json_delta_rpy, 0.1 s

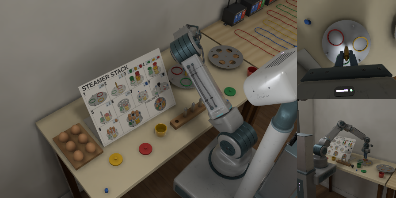R 537 -310 71, 0 0 -100, -49 -87 0, 17. Base. Camera -162 700 1187, 46 -48 -75, -72 -70 0

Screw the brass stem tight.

{"arm": {"grip": 0.24}}
